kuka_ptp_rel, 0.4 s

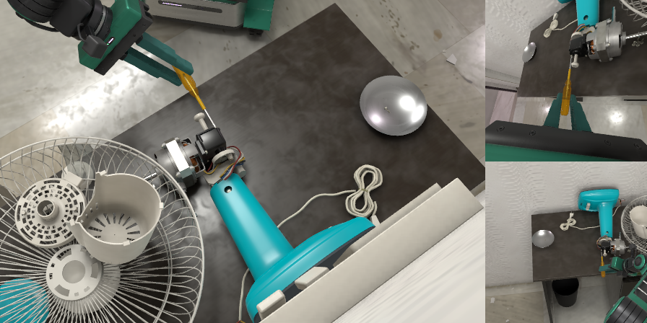R joints 9 52 16 76 -45 46 4, 950 176 55, -5 67 -74, 50 -63 -60, 19. Camera 1404 372 901, -34 -6 -94, -17 98 0

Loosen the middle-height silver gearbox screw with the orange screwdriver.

PTP_REL {A1 -22.76, A2 -13.37, A3 -18.64, A4 14.87, A5 24.14, A6 -13.90, A7 -16.90}
GRIP(0.0)
